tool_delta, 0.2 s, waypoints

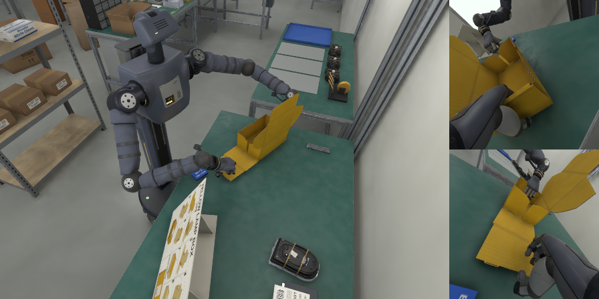R 28 973 771, 9 99 6, 85 -11 52, 19, tips 17 23 106, 17 70 107, 7 44 74, -10 40 66, -22 39 60. L 304 981 1088, 3 100 1, 68 -2 73, 7, tips 15 -36 124, 21 -56 123, 4 -60 124, -13 -60 121, -28 -61 109. Base. Camera 1797, 2 72 69, 100 -2 0

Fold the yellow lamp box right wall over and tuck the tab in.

R513496522501499503501t500499500i500500500m500500500r500500499l500500500 L502502516500502500493t500494498i500497501m499499500r500500500l500500500 B500500500
